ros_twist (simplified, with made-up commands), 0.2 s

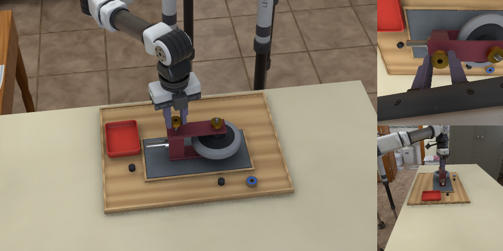R 755 18 147, 1 0 -100, -55 84 0, 27. Base. Camera 1763 281 1227, -67 -15 -73, -21 98 -1

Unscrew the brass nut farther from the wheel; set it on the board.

twist: {linear: {x: 0.004, y: 0.000, z: 0.059}, angular: {x: 0.00, y: 0.00, z: -0.15}}
gripper: {position: 0.000}
cmd_vel: {linear: {x: 0.000, y: 0.000}, angular: {z: 0.00}}
